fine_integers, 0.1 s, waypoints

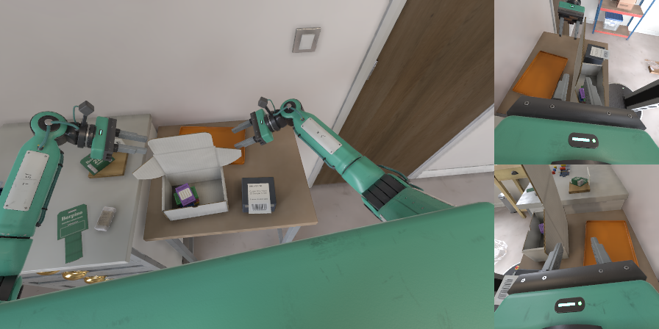R 643 -83 191, 6 88 -46, 100 -3 7, 57. L 594 203 289, 1 -85 -53, -100 3 -7, 31. Base. Head -11 57. Camera 124 -13 838, 53 -11 -84, -20 -98 0
64288,-8318,19113,-15653,-15819,-10191,5654,59397,20308,28883,15646,-16717,9397,3053,0,0,0,-2007,10013

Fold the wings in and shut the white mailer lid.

64309,-8327,19085,-15699,-15892,-10023,5654,59406,18691,27836,15695,-16678,9313,3308,9,5,3,-1874,9951
